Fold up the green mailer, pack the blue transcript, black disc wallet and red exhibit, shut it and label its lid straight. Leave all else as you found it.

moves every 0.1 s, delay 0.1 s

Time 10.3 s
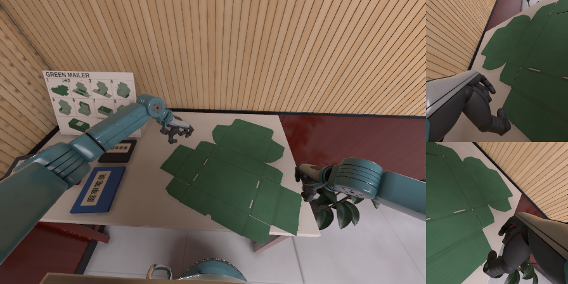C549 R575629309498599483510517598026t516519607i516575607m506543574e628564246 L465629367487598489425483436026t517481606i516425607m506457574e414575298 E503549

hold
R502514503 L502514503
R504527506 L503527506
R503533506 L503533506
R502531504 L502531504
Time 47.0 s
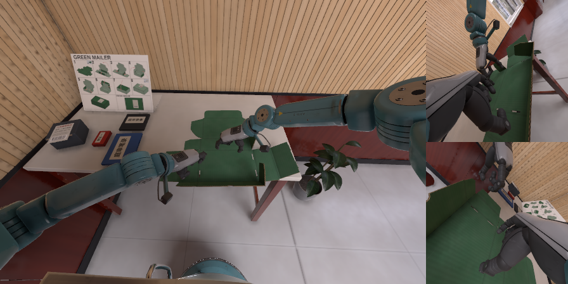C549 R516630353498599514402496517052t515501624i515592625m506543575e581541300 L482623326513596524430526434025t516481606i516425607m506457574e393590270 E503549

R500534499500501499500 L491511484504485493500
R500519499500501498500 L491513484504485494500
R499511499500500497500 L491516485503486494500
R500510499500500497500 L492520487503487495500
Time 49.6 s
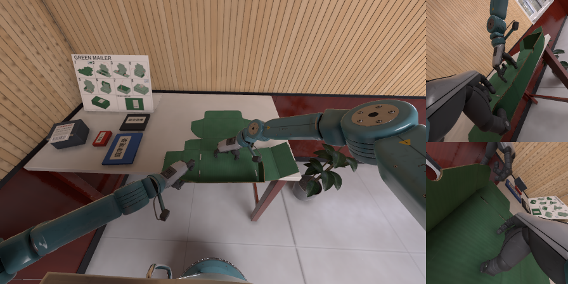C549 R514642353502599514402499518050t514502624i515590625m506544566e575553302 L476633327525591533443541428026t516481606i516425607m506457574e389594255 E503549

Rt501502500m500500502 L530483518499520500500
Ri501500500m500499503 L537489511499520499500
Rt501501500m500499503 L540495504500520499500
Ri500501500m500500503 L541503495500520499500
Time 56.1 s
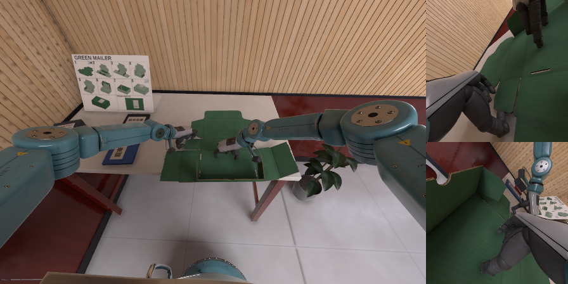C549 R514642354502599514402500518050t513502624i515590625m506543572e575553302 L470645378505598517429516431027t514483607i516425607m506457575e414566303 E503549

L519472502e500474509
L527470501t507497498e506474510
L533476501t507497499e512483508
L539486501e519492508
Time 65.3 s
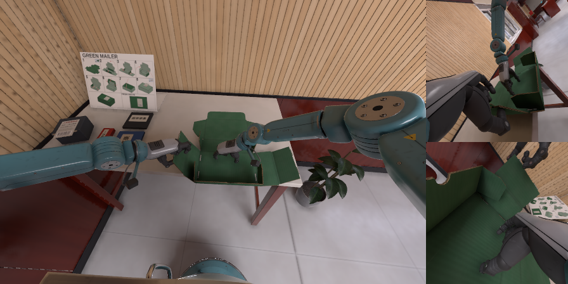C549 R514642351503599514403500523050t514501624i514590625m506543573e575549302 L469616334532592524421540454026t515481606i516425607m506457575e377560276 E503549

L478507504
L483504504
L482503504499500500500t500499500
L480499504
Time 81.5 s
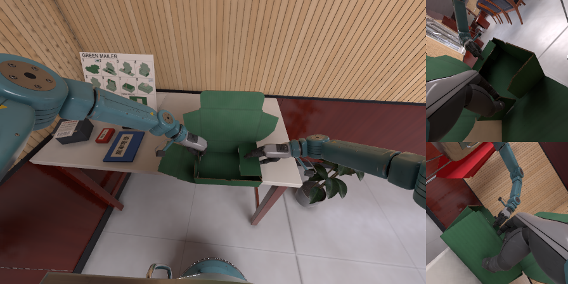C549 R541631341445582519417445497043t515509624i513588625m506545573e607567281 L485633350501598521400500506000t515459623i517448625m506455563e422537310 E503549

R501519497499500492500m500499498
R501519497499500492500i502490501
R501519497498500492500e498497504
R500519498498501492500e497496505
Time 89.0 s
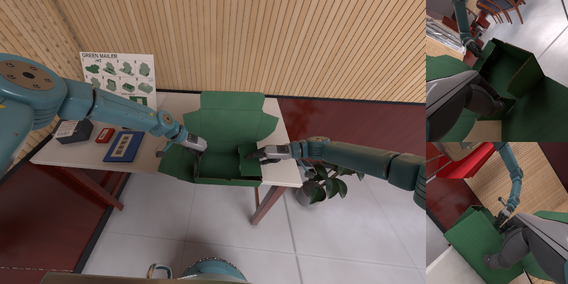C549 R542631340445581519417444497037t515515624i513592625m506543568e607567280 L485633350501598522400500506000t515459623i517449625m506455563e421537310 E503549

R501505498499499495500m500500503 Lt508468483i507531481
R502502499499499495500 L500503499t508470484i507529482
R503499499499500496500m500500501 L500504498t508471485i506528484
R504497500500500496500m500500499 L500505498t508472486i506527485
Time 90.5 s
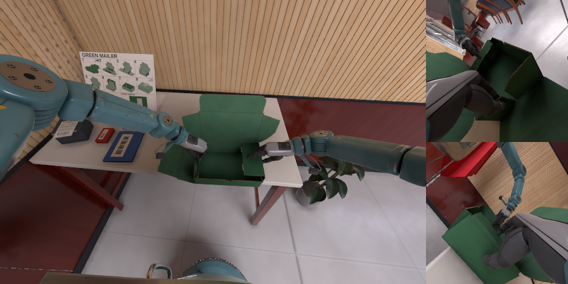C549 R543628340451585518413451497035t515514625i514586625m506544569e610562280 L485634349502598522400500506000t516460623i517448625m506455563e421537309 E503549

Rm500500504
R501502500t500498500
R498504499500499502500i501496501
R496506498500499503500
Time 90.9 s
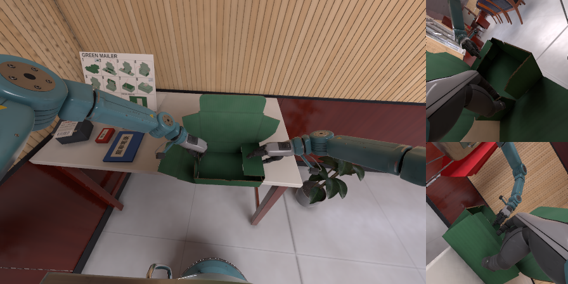C549 R543628340451585518413451497040t515510625i514587625m506544574e610562280 L485634349502598522400500506000t516460623i517448625m506455563e421537309 E503549

R498505499500499502500i502495501
Ri502495500
R501503499
Ri501494500
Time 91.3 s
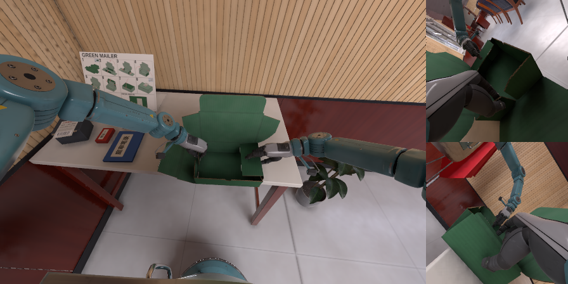C549 R542629340448584518415448496041t515509625i515586626m506544574e609564280 L485634349502598522400500506000t516460623i517448625m506455563e421537309 E503549

R500500500500500500500i501494500 L500500500
hold
Ri501494500
hold
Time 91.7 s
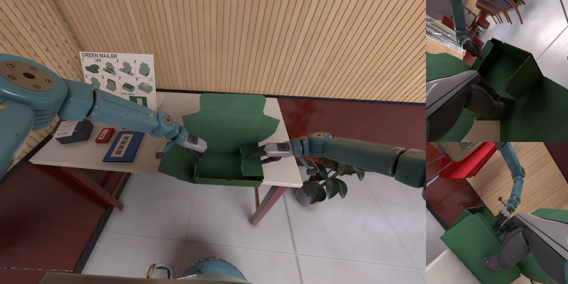C549 R542629340448583518415448496040t515509625i515584625m506544574e609564280 L485633349501598522400500506000t516460623i517448625m506455563e421537309 E503549

hold
R501503500i501496500
R502508499 Lt508466481i508533479
R502514498500500500500 L500502499t507464479i508535477
R501516498 Lt508463478i509536476
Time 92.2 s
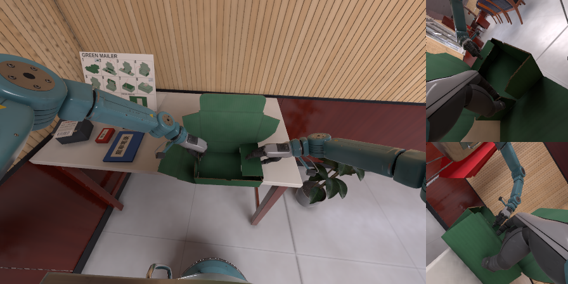C549 R542630340448583518415447496041t515509625i515586625m506544574e608564280 L485633349501598522400500506000t516460623i517448625m506455563e421537309 E503549

R501517498t500502500i500497501
R502518498499500497500t500503500i500494501
R502519498499500495500t501506500i501491501m500499500
R502519497499501494500t500505500i501490500m500498500
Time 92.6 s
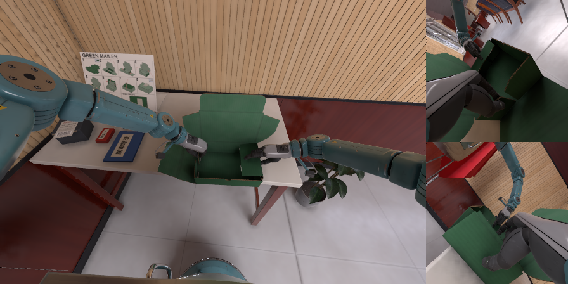C549 R542631340447583519415447496041t515511625i514589625m506546572e607566281 L485634349502598522400500506000t515459623i517449625m506455563e421537310 E503549

R503519497498501493500m500498500
R503520498498501493500
R503520498499501493500
R503520498499501493500
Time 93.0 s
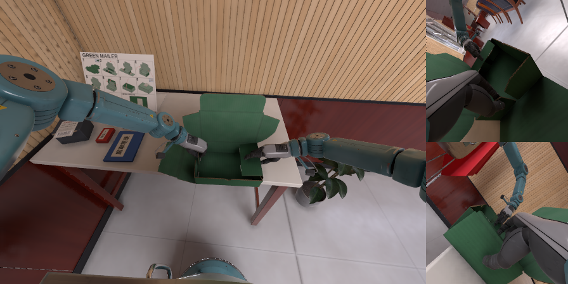C549 R542631341451585519413451497039t515514625i514590624m506546572e608564281 L485633349502598522400500506000t515459623i517449625m506455563e421537310 E503549

R503520498498501493500
hold
Rm500498499
R503521498499501495500
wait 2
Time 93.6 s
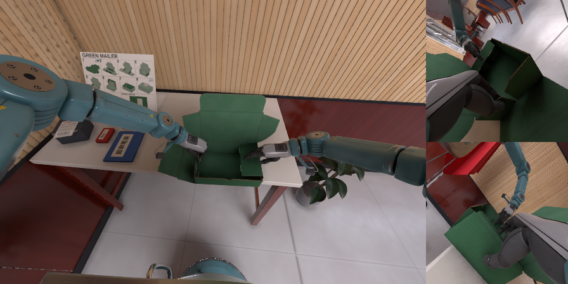C549 R542631340454587519412453497039t515515625i513591624m506546572e608563281 L485633349502598522400500506000t515459623i517449625m506455563e421537310 E503549

R505519498499501496500
R508517497499501497500
R510516497
R512515498498501497500
R513514498
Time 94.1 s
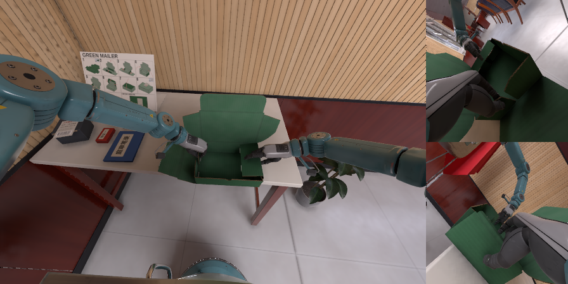C549 R543631340453586519412453497039t515515625i513593624m506546571e609563280 L485633349502598522400500506000t515459623i517449625m506455563e422537310 E503549

R512513498499500498500
hold
hold
R501501501500500500500 L501501501
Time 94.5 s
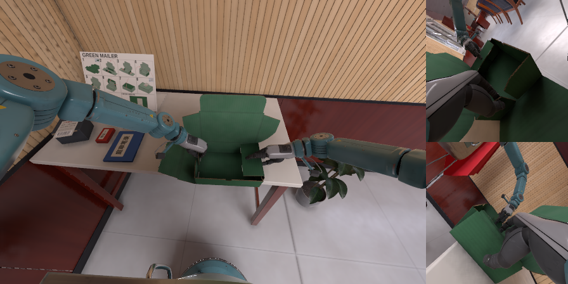C549 R545632340453586519412452497041t515516625i512599623m506545571e610563280 L485633349502598522400500506000t516459623i517449625m506455563e421537310 E503549

hold
hold
hold
Rt500502500i501491500
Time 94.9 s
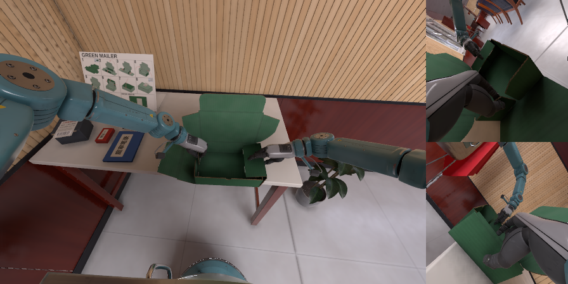C549 R545631340452586519413452497034t515516625i515585625m506544570e610563279 L485633349502598521400500506000t516459623i517449625m506455563e421537309 E503549

hold
hold
R504508499499500498500
R506513498499501496500 L499502500
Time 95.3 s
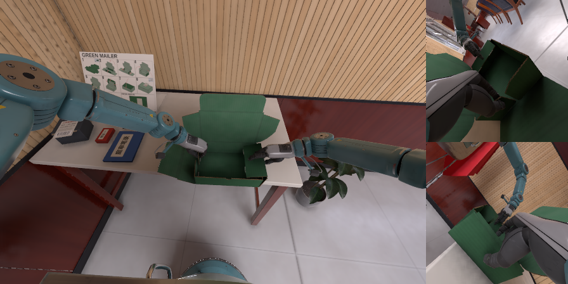C549 R545631340452586519412452497032t515517625i515583625m506544571e610563279 L485633349502598521400500506000t516459623i517449625m506455563e421537309 E503549

R506513498
hold
hold
hold
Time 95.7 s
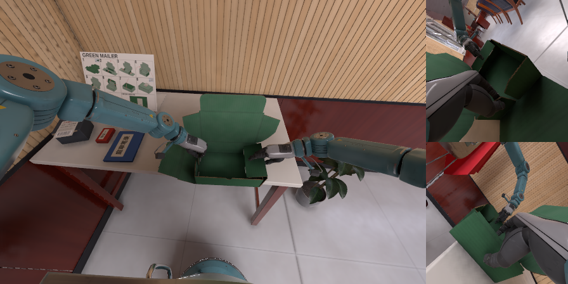C549 R546631340454587519411454498033t515517625i514585625m506545570e610562280 L485634349502598522400500506000t515459623i517449625m506455563e421537310 E503549

hold
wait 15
R503513498499500497500m500498500
R501513498499501496500
R501513498499501496500
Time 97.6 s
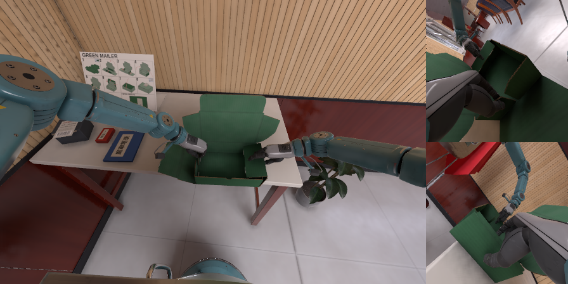C549 R545631340455588519411455498033t515517625i515584625m506545570e610562280 L485633349502598522400500506000t515459623i517449625m506455563e421537310 E503549

R501512498499501496500
R501512498499501496500
R501512498499500496500
R500512498499500496500
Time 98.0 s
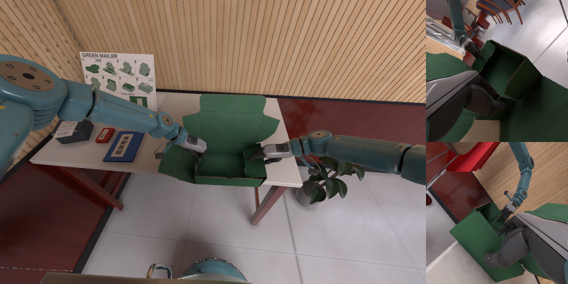C549 R544632340460590519409459499031t515517625i515581625m506545568e610561280 L485633349502598521400500506000t515459623i517449625m506455563e421537310 E503549

R500512498499501496500
hold
R501512499499501496500
R501512499499501496500
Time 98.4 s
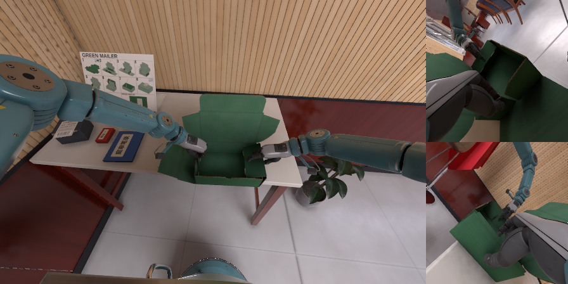C549 R544632340464591519407463500030t515517625i515581625m506544567e610559281 L485633349502598522400500506000t515459623i517449625m506455563e421537310 E503549

R501511499499501496500
R501511499499500496500
R501511499499500496500
R501510499499501496500
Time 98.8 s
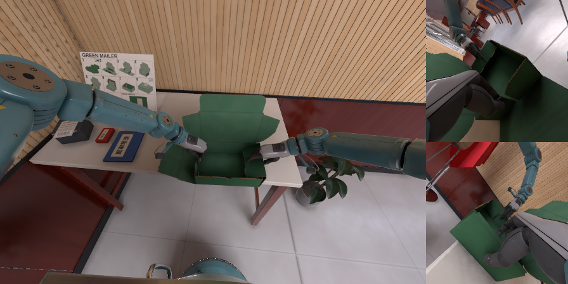C549 R543633340467593519406466500030t515517625i515581625m506544568e609557282 L485633349502598522400500506000t515459623i517449625m506455563e421537310 E503549

R502509499499501496500
R502509499
hold
hold
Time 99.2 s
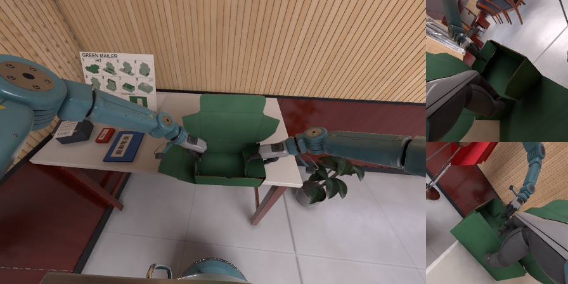C549 R543633340470594519405469501030t515517625i515581625m506544568e609556283 L485633349502598521400500506000t516459623i517449625m506455563e421537310 E503549

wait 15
R503505499
R502502499m500500501
R501501499500499503500
R500500500500499507500
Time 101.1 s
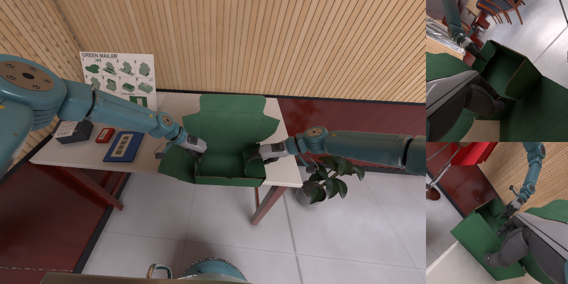C549 R543632339470594519405469501030t515517625i515580625m506544570e609555282 L485633348502598521400500506000t516459623i517449625m506455563e421537309 E503549

R500500500500498509500t501505499i501492499
R499500500500498509500t501506499
R498500500500499506500t500508499i500494500
hold
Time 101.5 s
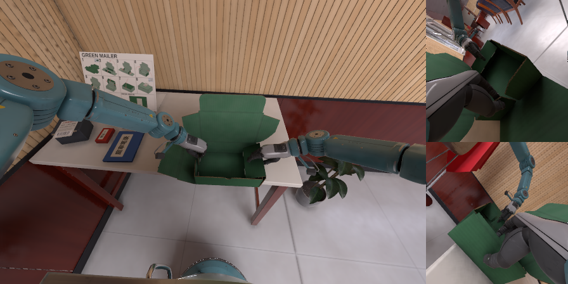C549 R542632339458589518409458499028t515516624i515575625m506544570e609561280 L485633349501598521400500506000t516459623i517449625m506455563e421537309 E503549

R499502500500500499500
R500503500500500498500t501509499m500499501
R500504500500501497500
R500505500500501496500
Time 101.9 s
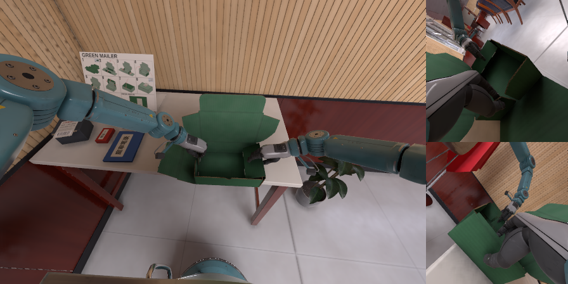C549 R542632339460590518409459499027t515517624i515574625m506544570e609560281 L485633349502598521400500506000t516459623i517449625m506455563e421537309 E503549

R501505500500500496500
R501505500499501497500
R501506500499501497500
R502506500499501496500
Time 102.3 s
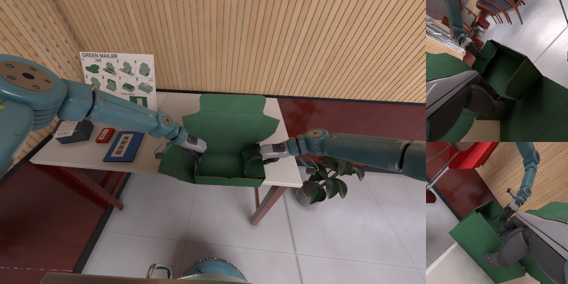C549 R543632340465592518407464500026t515518624i515574625m506544569e609558281 L485633349502598521400500506000t516459623i517449625m506455563e421537309 E503549

R502507500500501496500
R503507500500501496500t500508499i500495499
R503507500499501496500
R503507500499501497500
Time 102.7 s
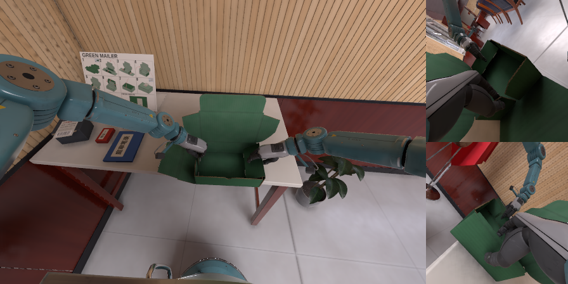C549 R543633340471594519405470501024t515520624i515574625m506544569e609556282 L485633349502598521400500506000t516459623i517449625m506455563e421537310 E503549

hold
hold
Ri501494499
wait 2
R501502500t500503500i500497500m500500501
R500498500t500499500i499500500
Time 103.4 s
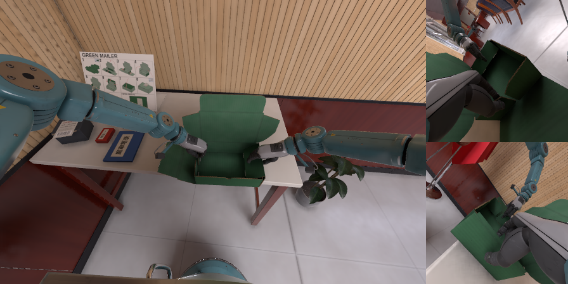C549 R543633340473594519404472501023t515521624i515574625m506544569e609555283 L485633349502598521400500506000t516459623i517449625m506455563e421537310 E503549

R499497500500499503500t500500499
R499497500500499507500t500501500
R500497500500499509500t500502500i500499500
R500498500500499509500t500501500i501499500m500499505
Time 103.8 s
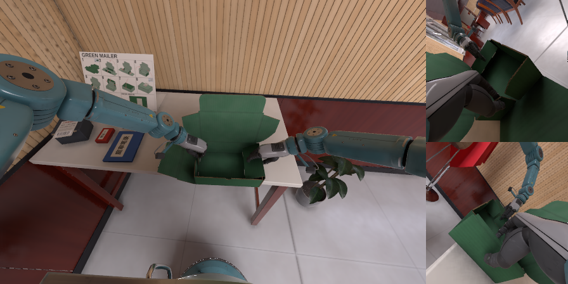C549 R542631339465592518407464500028t515517624i514576625m506544570e610557281 L485633348502598521400500506000t516459623i517449625m506455563e421537309 E503549

R499499501t500507499i501495500m500499503
R499500501t501513498i502489499m501500500
R499503500t501522495i502480496m501500497
R500506500t501522495i502481496m500500497
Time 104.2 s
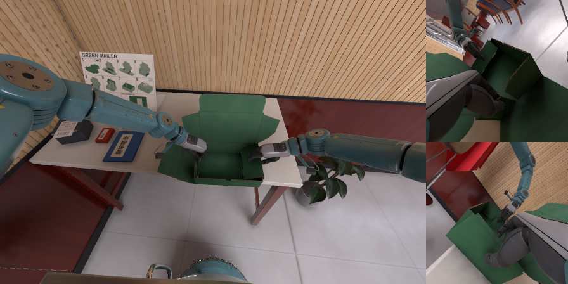C549 R542631339461590518408460500023t516520624i515572625m506544572e610559281 L485633349502598521400500506000t516459623i517449625m506455563e421537309 E503549

R499508500500499499500t501518497i502486497m500500497
R499510500500500498500t501518496i502487497m500500497
R500512500500500498500m500500497
R500512499500500498500t500512498i501491498
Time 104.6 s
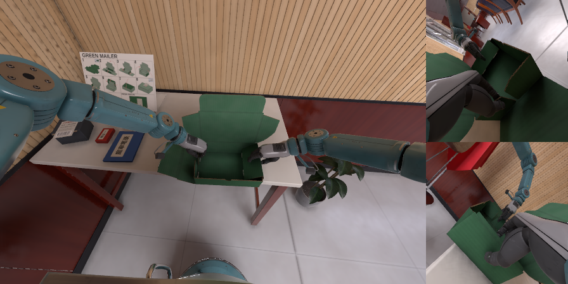C549 R542632340462591519408462499021t516522624i515571625m506545567e609559281 L485634349501598522400500506000t516459623i517449625m506455563e421537310 E503549

R499513499499500497500t500505500i500496500m500499501
R500513500m500499503
R500513500499500498500
hold
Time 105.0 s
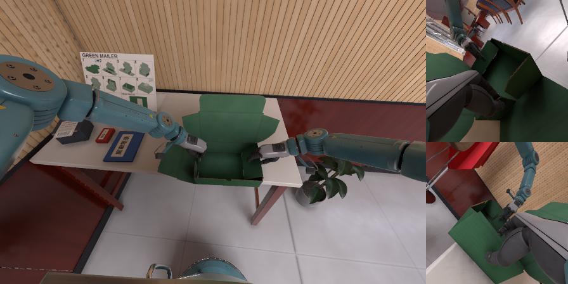C549 R542632340464591519407463499022t515522624i515574625m506544566e609559282 L485634349502598522400500506000t516459623i517449625m506455563e421537310 E503549

hold
Lt504480491i504520490
Lt499500500i500501500
Lt500501500i500499500
Lt501501500i500498500
Lt501501499i500498499
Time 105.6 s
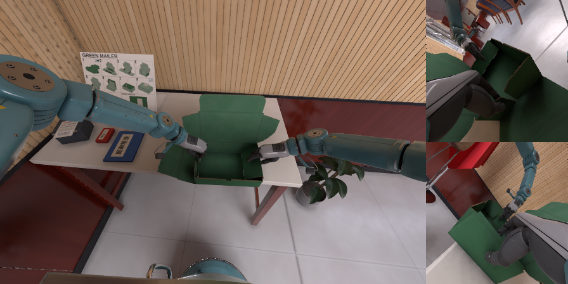C549 R542632340464591519407463499022t515522624i515574625m506544566e609559282 L485634349501598521400500506000t515462624i516447625m506455563e421537310 E503549

Lt501502500i500498500
Lt501509500i499490500m500502503
Lt500510501i499489501m500502505
Lt500507500m500501508
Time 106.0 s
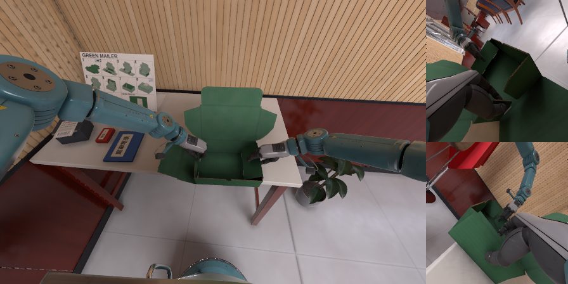C549 R542632340464591519407464499022t515522624i515574625m506544566e609559282 L485634349501598521400500506006t516469624i516439625m506457566e421537310 E503549

Lt499503500i499496500
Lm500500504
Lm500500502
Lm500500502
Lm500500502
L500496502501497497500t500507500i500494500
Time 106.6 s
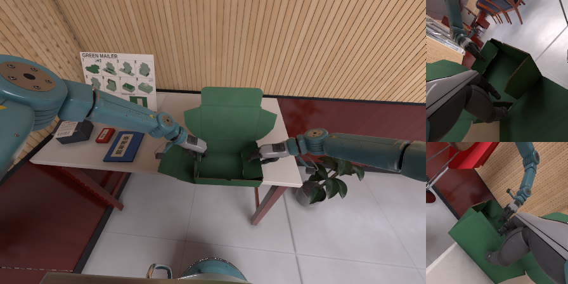C549 R542632340464591519407464499022t515522624i515574625m506544566e609559282 L485634349501598521400500506011t515472624i515434625m507457572e421537310 E503549

L500488502503491493500t500509500i500491500m500499502
L499483501505486491500
L498482500506485490500
L498483498506485489500t500504500i500497500
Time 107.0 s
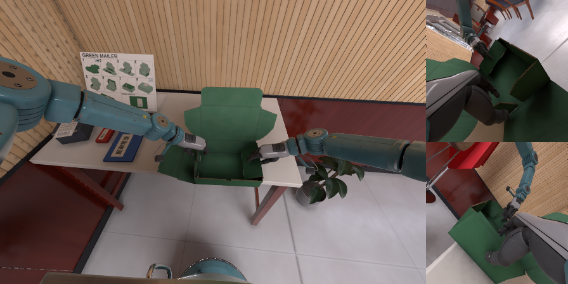C549 R542632340464591519407464499022t515522624i515574625m506544566e609559282 L485628349508596527401510492024t515480624i515426625m507456574e411536307 E503549

L497484494505485489500t500508500i500492500
L496486490504485490500t500513500i500487500
L496489489503484491500t501517500i500483500
L497493490501484493500i500487500
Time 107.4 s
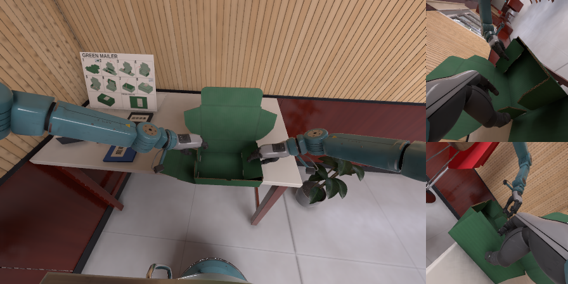C549 R542632340464591519407464499022t515522624i515574625m506544566e609559282 L484621346515592537408526471039t515490624i515416625m507456575e399540301 E503549

L498495493498484494500
L499498497496484496500t500503500
L499501500494483498500e510496506
L501502502492483499500e511496507
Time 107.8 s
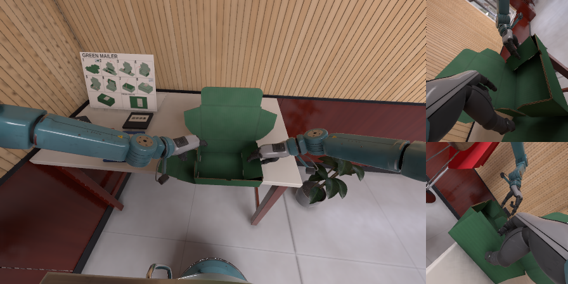C549 R542632340464591519407464499022t515522624i515574625m506544566e609559282 L483618343513592538419532451054t516500624i515406625m507456575e397542300 E503549

L502501503491483499500e508503505
L501502502491483499500
L501502502492483499500
L501502503492482499500
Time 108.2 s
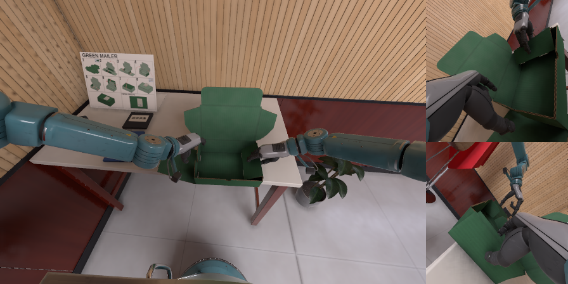C549 R542632340464591519407464499022t515522624i515574625m506544566e609559282 L483619343505596527437525426055t515500624i515406625m507456575e403542303 E503549

L500502503492482499500
L500502503492483499500e514497507
L501502502492483499500
L501501503492483499500
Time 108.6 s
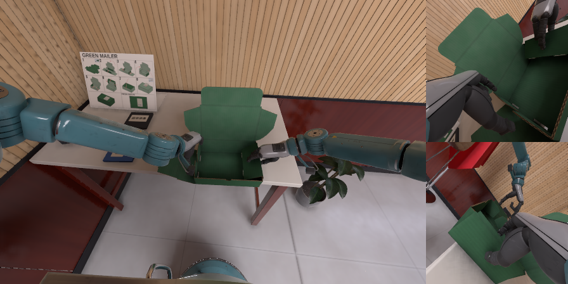C549 R542632340464591519407464499022t515522624i515574625m506544566e609559282 L483620343502598518457517411055t515500624i515406625m507456575e407542305 E503549

L500502503492483499500
L500502503492483499500
L500502502492483499500
L501501502493486499500
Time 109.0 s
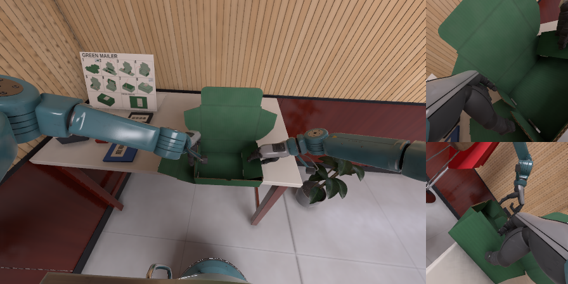C549 R542632340464591519407464499022t515522624i515574625m506544566e609559282 L483620343500600506481506402055t515500624i515406625m507456575e412542307 E503549

L500501502
hold
hold
hold
